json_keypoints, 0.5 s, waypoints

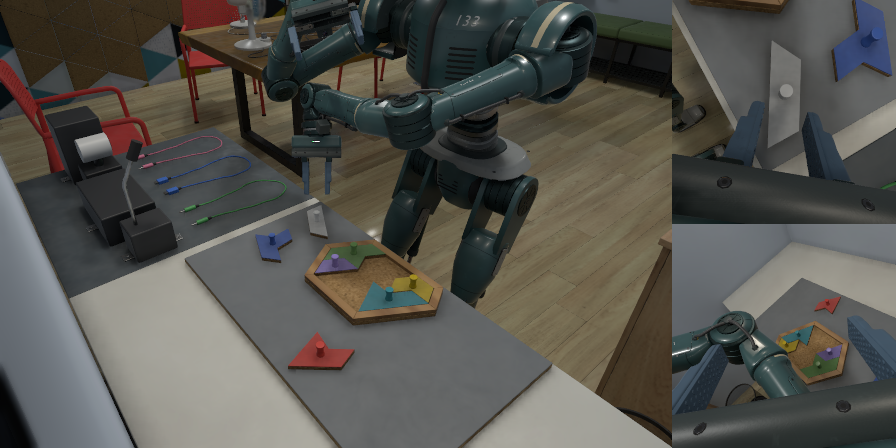R 355 -79 409, 44 80 -41, 81 -55 -20, 110. L 375 -110 84, 34 38 -86, 74 -67 0, 36. Base. Camera 953 653 653, -52 -63 -57, -76 65 -2
{"right": {"points": [301.6, -174.8, 458.5, 302.5, -43.1, 422.5, 407.4, -115.2, 396.0]}, "left": {"points": [333.2, -156.4, 186.7, 395.4, -129.0, 83.9, 353.6, -91.5, 83.9]}, "base": [0.0, 0.0, 0.000]}

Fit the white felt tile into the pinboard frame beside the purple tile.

{"left": {"points": [357.4, -130.7, 140.7, 419.6, -103.5, 37.8, 377.8, -65.9, 37.9]}, "base": [-0.1, 0.0, 0.000]}
